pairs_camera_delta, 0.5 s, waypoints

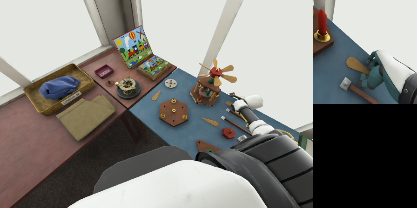R 569 20 859, 1 55 83, 57 -69 45, 20, tips 17 22 106, 17 71 107, 6 43 74, -10 40 66, -21 39 60. Base. Camera 732, 0 -55 -83

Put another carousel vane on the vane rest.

position x=+0 y=+3 z=+3 rotation rx=+0.0 ry=+0.1 rz=+0.0 grip=-7 thumb thumb_x=+1 thumb_y=+5 thumb_z=+0 index index_x=+1 index_y=-5 index_z=+0 middle middle_x=+0 middle_y=+0 middle_z=+0 ring ring_x=+0 ring_y=+0 ring_z=+0 little little_x=+0 little_y=+0 little_z=+0 | base forward=+0 left=+0 turn_left=+0.0
